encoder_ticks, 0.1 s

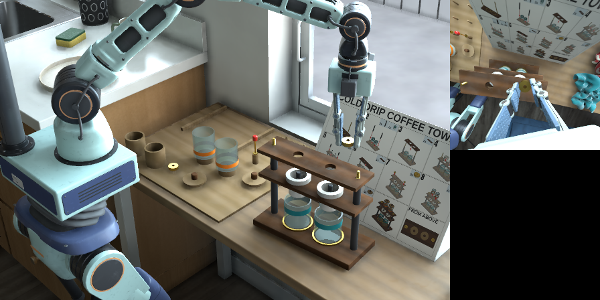R joints 36 44 -18 66 13 72 -83, 456 -440 1035, 0 1 -100, 48 -87 -1, 28. Torso joints 384. Base. Camera -689 -1292 1881, 57 63 -53, 73 -69 -4
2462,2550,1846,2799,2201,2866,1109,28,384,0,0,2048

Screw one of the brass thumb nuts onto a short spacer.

2521,2580,1860,2749,2192,2880,1015,17,384,0,0,2048
